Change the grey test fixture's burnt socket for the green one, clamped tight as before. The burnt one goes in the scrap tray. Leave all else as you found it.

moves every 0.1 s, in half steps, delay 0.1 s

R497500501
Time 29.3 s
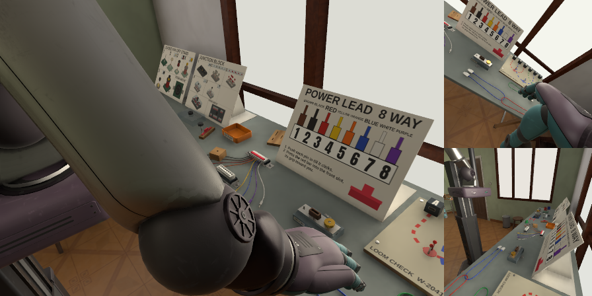C531 R516584303500600500585500552096t515488623i521606624m504606625r487607622l472604602e455457307

B505502500
B517508500
B531514500
B539518500
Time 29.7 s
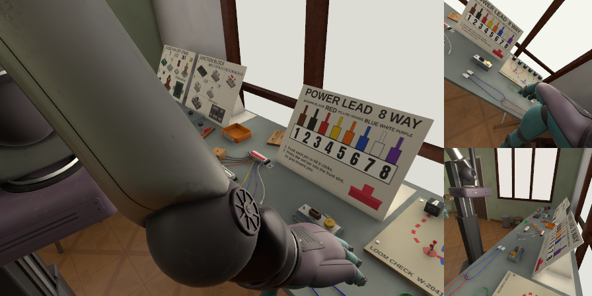C531 R520584308500600500586500552096t515488623i521606624m504606625r487607622l472604602e459457313

B538518500
R500498500 B528514500
B513506500
hold
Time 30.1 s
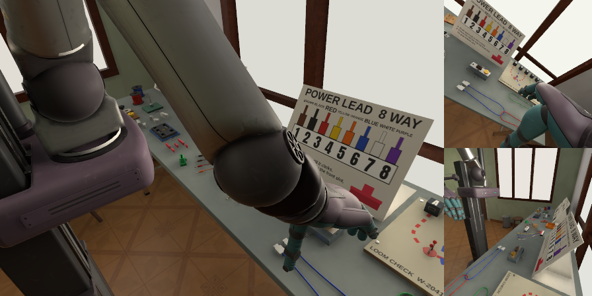C531 R529584322500600500585501552096t515488623i521606624m504606625r487607622l472604602e467457325

hold
hold
hold
hold
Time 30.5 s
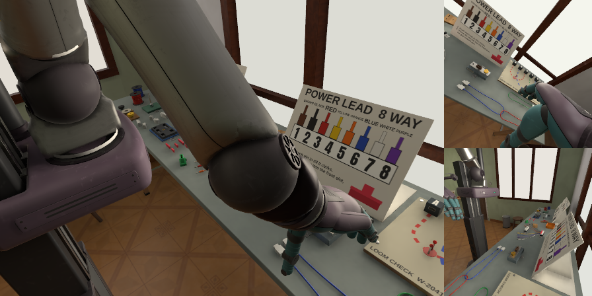C531 R528584320500600500585500552096t515488623i521606624m504606625r487607622l472604602e466457324

hold
hold
hold
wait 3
Re496504507
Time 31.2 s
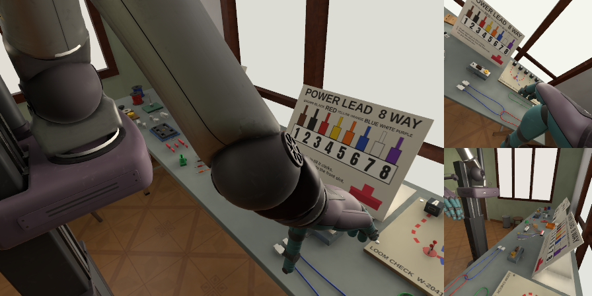C531 R528584320500600500585500552096t515488623i521606624m504606625r487607622l472604602e467457324

hold
R497498501e493508516
Re490508518
Re489512520
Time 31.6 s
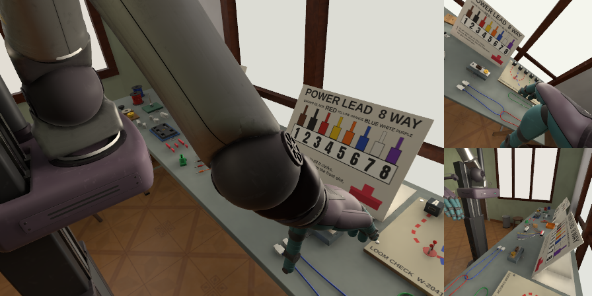C531 R528584320500600500585500552096t515488623i521606624m504606625r487607622l472604602e466458325

Re487512521
R499498502e486516523
Re486518525
Re483520526
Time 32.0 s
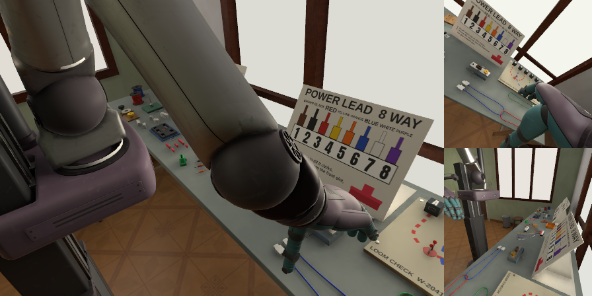C531 R528584320500600500585500552096t515488623i521606624m504606625r487607622l472604602e464460328

Re482522528
R498498499e480524529
Re479528531
Re477530532
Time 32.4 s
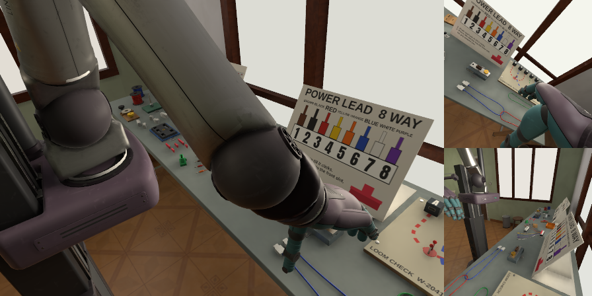C531 R528584320500600500585500552096t515488623i521606624m504606625r487607622l472604602e461463333

Re475534532
Re475536532
Re475538532
Re475540532
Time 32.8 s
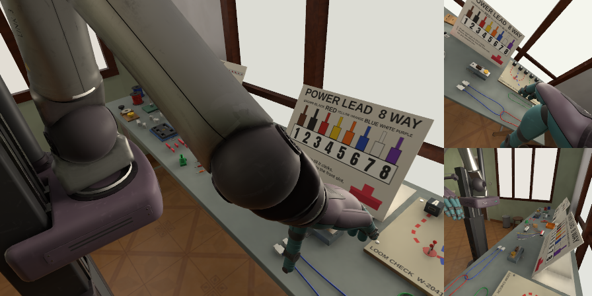C531 R528584320500600500585500552096t515488623i521606624m504606625r487607622l472604602e457469338

Re476542530
Re474542529
Re474544527
Re474546527
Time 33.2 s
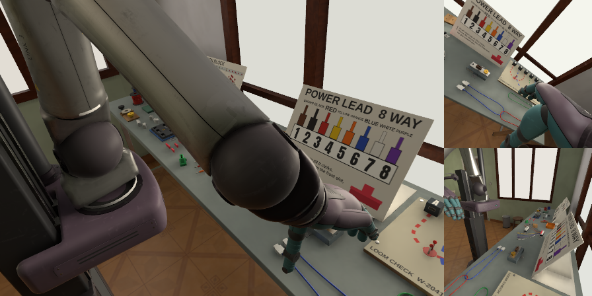C531 R528584320500600500585500552096t515488623i521606624m504606625r487607622l472604602e453475343

Re477548526
Re477548524
Re477548524
Re478550522
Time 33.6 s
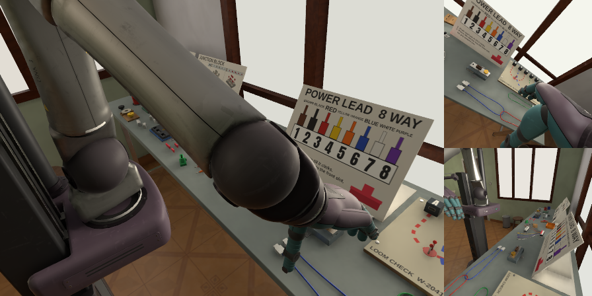C531 R528584320500600500585500552096t515488623i521606624m504606625r487607622l472604602e449482347

Re479550520
Re481550519
Re481550519
Re484552518
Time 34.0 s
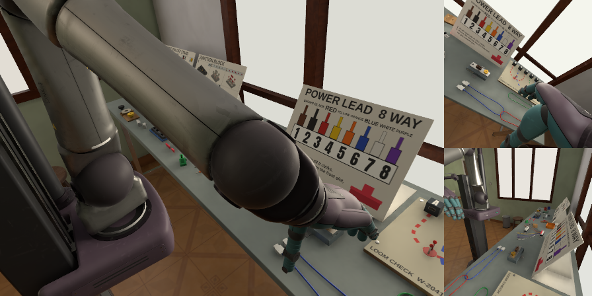C531 R528584320500600500585500552096t515488623i521606624m504606625r487607622l472604602e445492351

Re484552518
Re484552516
Re485552514
Re486552512
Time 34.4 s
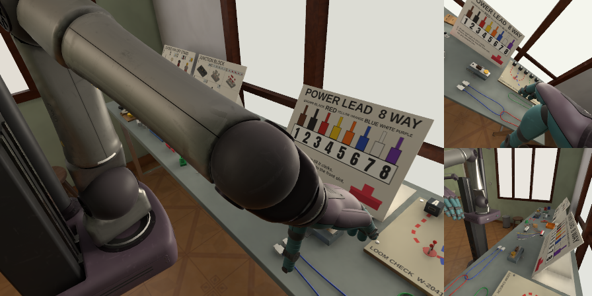C531 R528584320500600500585500552096t515488623i521606624m504606625r487607622l472604602e443499353

Re488552511
Re488552511
Re491554510
Re491554510
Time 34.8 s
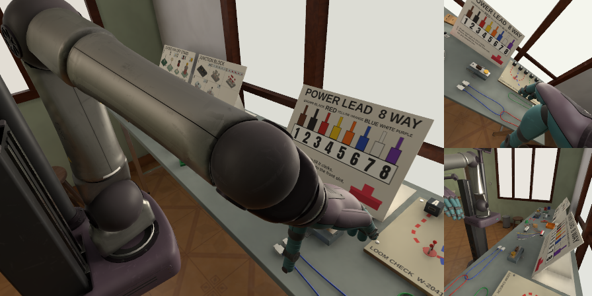C531 R528584320500600500585500552096t515488623i521606624m504606625r487607622l472604602e440509356

Re491554508
Re492554506
Re494548506
Re496542505
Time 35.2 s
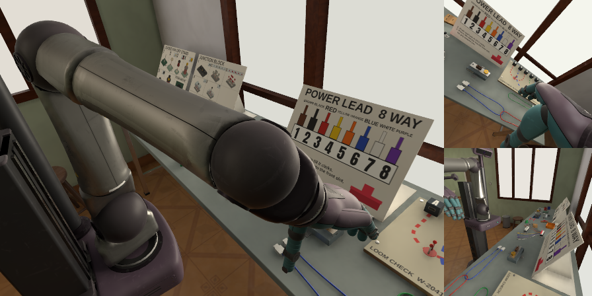C531 R528584320500600500585500552096t515488623i521606624m504606625r487607622l472604602e439516357

R500500500e497536503
Re497532501
R500502500e497528501
Re499524502
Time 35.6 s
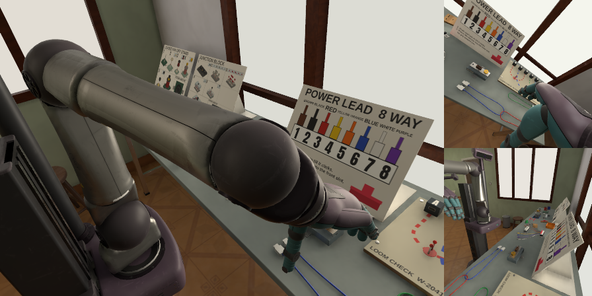C531 R528584320500600500585500552096t515488623i521606624m504606625r487607622l472604602e439522358

hold
Re499516502
hold
hold
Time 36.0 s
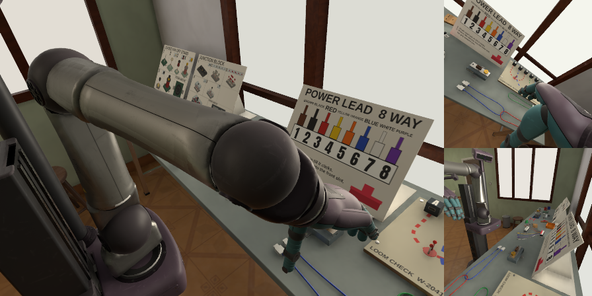C531 R528584320500600500585500552096t515488623i521606624m504606625r487607622l472604602e438525358

hold
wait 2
Ri499500500m500496500
Ri497500500m500476497r500484501l500495502
Ri496500500m501450480r500456492l502471507
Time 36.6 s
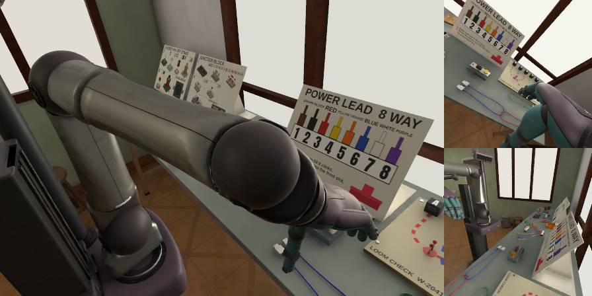C531 R528584320500600500585500552096t515488623i520606624m504603625r487606622l472604602e438526358

Ri496500500m502447456r502439465l506443491
Ri497500500m502468458r503455448l507443463
Rm501489476l504470455
Rl500494469
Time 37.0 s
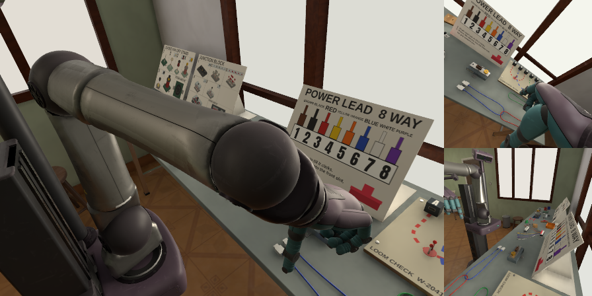C531 R528584320500600500585500552072t515488623i516605624m506545581r490540578l479539580e438526358

Rm500499495l500500491
Rt500503501i500497501r500501496l501500496
R502504507500506500500t500512501i500488501
R505512516500516500500t500511501i500488501l500501498
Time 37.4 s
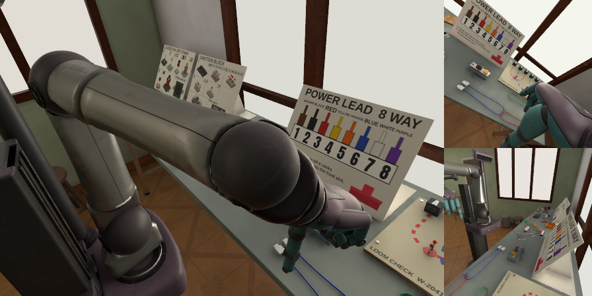C531 R528584320500600500586500551063t515493624i515599626m506544575r490540567l479538560e438526358

R513526536500534500500t500512500i500489500r500500499
R524540554500552500500t500511500i500490500
R531552571500568500500t500512500i500489500
R537560581498580499500t500512500i500490500
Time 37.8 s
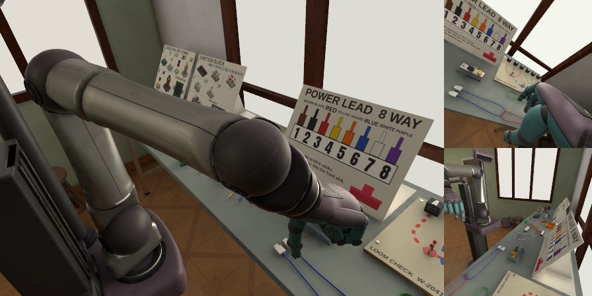C531 R531590328499600500596501529040t515508624i515583626m506543575r490540566l478539560e433526363

R537560586498582499500t500511500i500495500
R537556581499578497500t500503500i500495500
R535550574499570497500t500502500i500496500
R534548570499566497500t500498500i500499500
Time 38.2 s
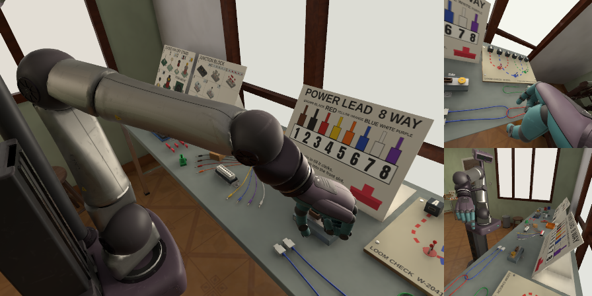C531 R536599339498600500600502490028t515516625i515576626m506543574r490540566l478539560e429526366

R533546567499564497500t501516497i501483496m500500498r500500498l500500499
R531546567499564496500t500501500i500497500m500500499r499500500l501500500
R531544565499564496500t499500500i499503500m500500501r500500501
R534548570499568497500t499495501m500500501r500500501
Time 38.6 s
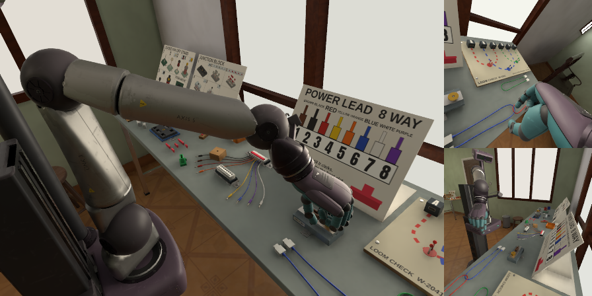C531 R542608351498600500588502453021t515521624i516571625m506543574r490540566l479539560e433526362

R538552576499574497500e610516458
R543558581499582497500
R547564589497592495500
R547566593497594497500
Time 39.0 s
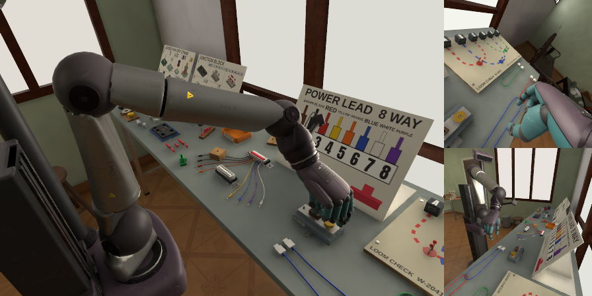C531 R547615362498600501565502424024t515519624i515574625m506543574r490540566l479539560e447527358

R542564590497588497500
R532556576498576499500
R522542556498556499500
R512526535498536499500
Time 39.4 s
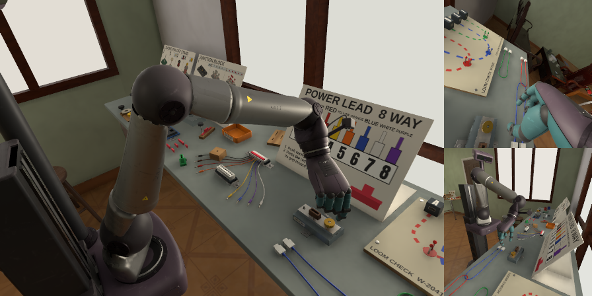C531 R554625376500600500524500403024t515519624i515574625m506543574r490540566l479539560e473536360

R506514519500520500500
R502506507
hold
hold
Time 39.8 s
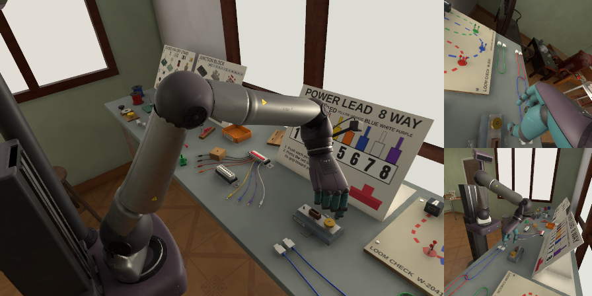C531 R556628380500600500512500401024t515519624i515574625m506543574r490540566l479539560e481541363

hold
hold
hold
R499498497
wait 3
R497498501500524500500e520514502
R499500504500550500500
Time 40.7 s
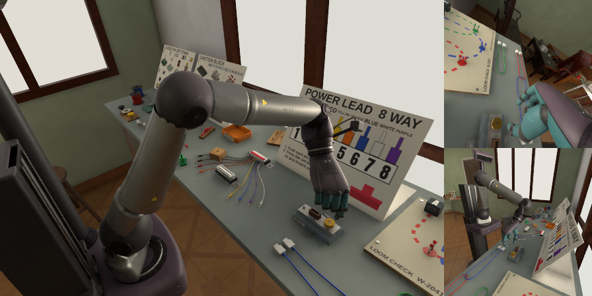C531 R556628379500600500511500401024t515519624i515574625m506543574r490540566l479539560e481541363

R501508509500590500500
R504518512500620500500
R504538514500640500500e583578556
R503554516499644502500e571578572
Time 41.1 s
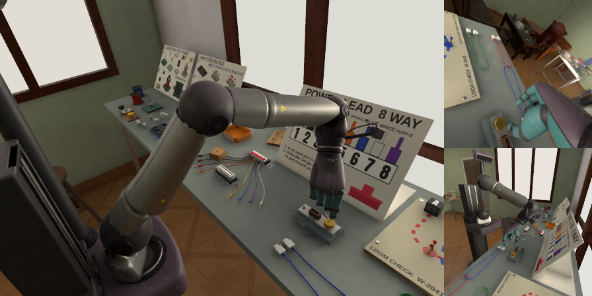C531 R556629381500600501462501407024t515519624i515574625m506543574r490540566l479539560e489547366

R503560516497630501500e555572575
R504554514498608499500e540560564
R503542509500570500500e525542546
R501528504501538498500e513524530
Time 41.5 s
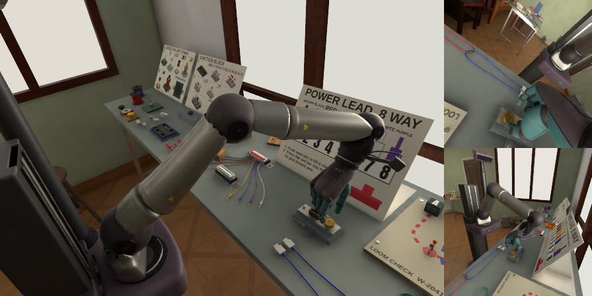C531 R557639383500600499412500453024t515519624i515574625m506543574r490540566l479539560e499558377

Re505512516
R498506499
hold
hold
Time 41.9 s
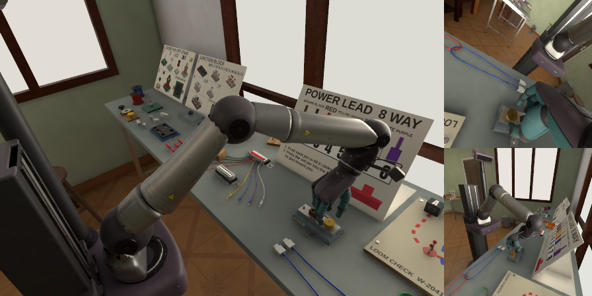C531 R557642384500600500407500463024t515519624i515574625m506543574r490540566l479539560e500561381

hold
R498508499t500506500i500496500
R498516499e504508512
R498524499t500505500i500496500e505510516
R498522499t500505500i500496500e505510518
R498516499t500504500i500496500e504510514
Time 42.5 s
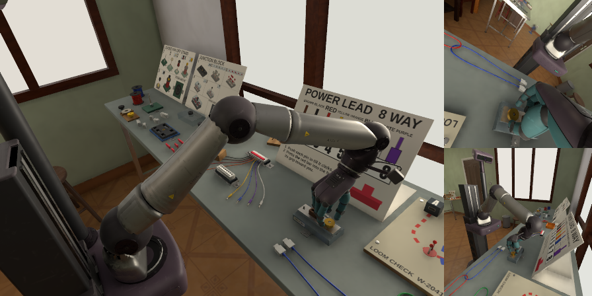C531 R557644384500600500407500463016t515525624i515570625m506543574r490540566l479539560e501562383

Rt500504500i500496500
Rt500499500i500496500
Ri500496500
Ri500495500
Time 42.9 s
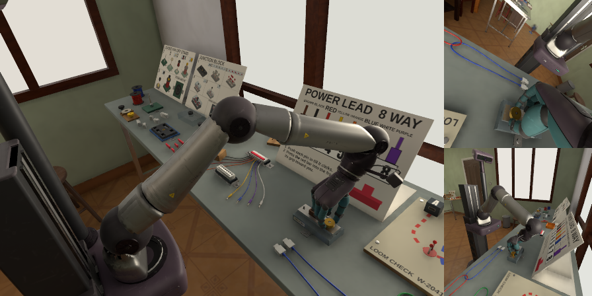C531 R557646384500600500407500463013t515526625i515566625m506543574r490540566l479539560e501563384

Rt500506499i500496499r500500499l500500499
Rt501511498i501492498m500500497r500500497l500500498
Rt501515496i502488496l500500497
R498498499500496500500m500500497r500500497
R499498497500490500500i502487496m500500497r500500497l501501497
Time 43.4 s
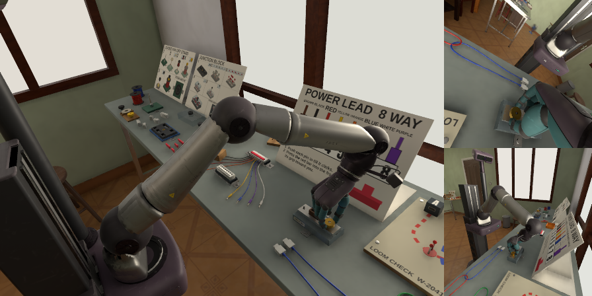C531 R557646384500600500407500463010t515529624i515564625m506543571r490540564l479539557e501563384

R499498497500478500500m500500497r500500497
R499498497500464500500m500500497r500500497l501501498
R498498499500456500500m500500497r500500497l500500498
R498498499500452500500
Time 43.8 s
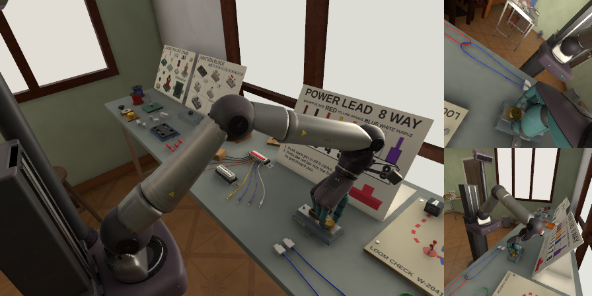C531 R557646384500600500414500448010t515528624i515564625m506544567r490540559l479540554e499561385

R498498499500450500500m500500497r500501498l500500498
R498498499500450500500
R498498499500446500500
R498498499500440500500m500501498r499501499l500501499
